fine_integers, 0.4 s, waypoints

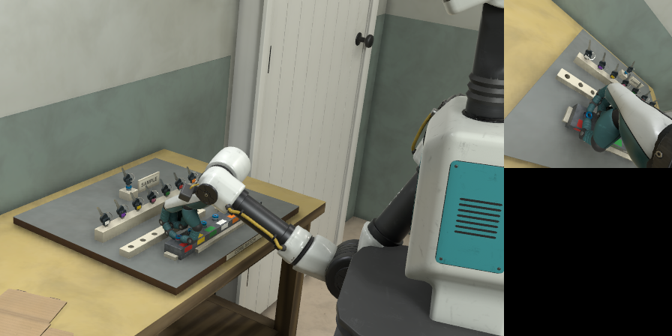R 542 -253 43, 0 0 -100, 93 -35 0, 3, tips 17 32 106, 18 58 108, 6 44 67, -10 41 60, -22 41 54. Base. Camera 79 1024 773, 23 -90 -38, -96 -28 9
54201,-25256,4333,-25830,-17822,53,345,1733,3246,10578,1827,5828,10795,600,4354,6719,-981,4107,5965,-2169,4057,5412,0,0,0

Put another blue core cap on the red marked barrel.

54211,-25251,4327,-25825,-17826,48,944,1734,2737,10705,1784,6278,10824,600,4290,6723,-990,4126,5950,-2139,4055,5402,0,-6,0
